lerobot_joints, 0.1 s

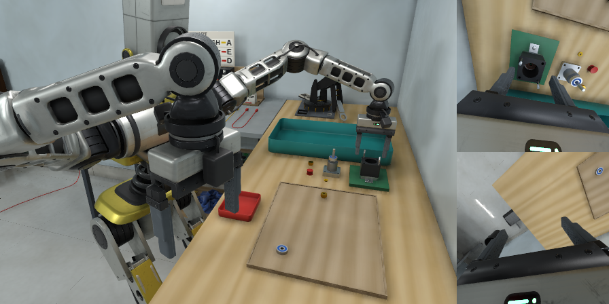R joints 125 44 -101 83 -67 107 -141, 462 -257 1099, 0 0 -100, 0 100 0, 110. L joints -39 119 13 73 121 -72 102, 426 541 902, -1 0 -100, -93 -36 1, 71. Torso joints 337. Base. Camera 732 -503 1369, -60 68 -42, 75 66 -3
{"right_j1.pos": 124.6, "right_j2.pos": 44.3, "right_j3.pos": -100.6, "right_j4.pos": 82.6, "right_j5.pos": -67.1, "right_j6.pos": 106.8, "right_j7.pos": -140.6, "right_grip.pos": 100, "left_j1.pos": -38.8, "left_j2.pos": 118.9, "left_j3.pos": 13.2, "left_j4.pos": 73.1, "left_j5.pos": 121.3, "left_j6.pos": -71.6, "left_j7.pos": 102.1, "left_grip.pos": 65, "t1.pos": 337.3, "forward.pos": 0.0, "left.pos": 0.0, "turn_left.pos": 0.0}

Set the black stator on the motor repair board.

{"right_j1.pos": 124.6, "right_j2.pos": 44.3, "right_j3.pos": -100.6, "right_j4.pos": 82.6, "right_j5.pos": -67.1, "right_j6.pos": 106.8, "right_j7.pos": -140.7, "right_grip.pos": 100, "left_j1.pos": -44.5, "left_j2.pos": 119.6, "left_j3.pos": 13.5, "left_j4.pos": 72.0, "left_j5.pos": 122.9, "left_j6.pos": -66.2, "left_j7.pos": 101.2, "left_grip.pos": 65, "t1.pos": 337.4, "forward.pos": 0.0, "left.pos": 0.0, "turn_left.pos": 0.0}
